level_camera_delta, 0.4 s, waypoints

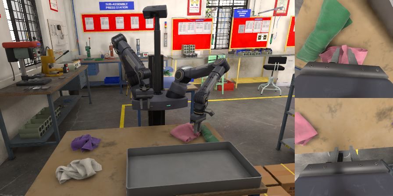R -27 458 1188, 0 100 1, -100 0 -9, 35. L 311 609 1119, -5 100 -4, -75 -6 -66, 26. Base. Camera 665, -1 32 95, 100 3 0

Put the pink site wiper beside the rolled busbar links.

R500500500 L496528500504500495500 B500500500
